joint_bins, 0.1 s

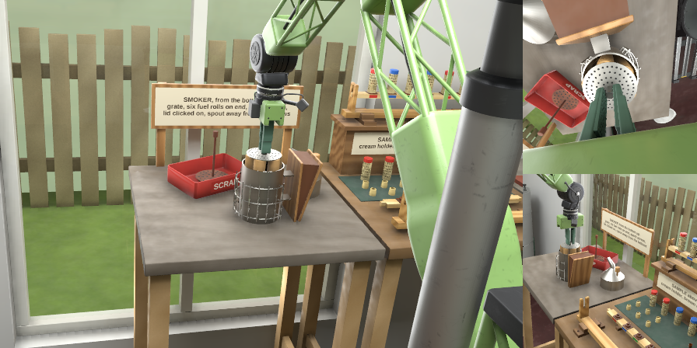R joints -7 34 97 0 49 -83, 855 103 168, 0 0 -100, -100 0 0, 12. Torso joints 575. Base. Camera -446 497 681, 88 -27 -39, -25 -96 9

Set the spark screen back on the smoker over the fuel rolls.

128 128 128 128 128 128 68 128 128 128 128
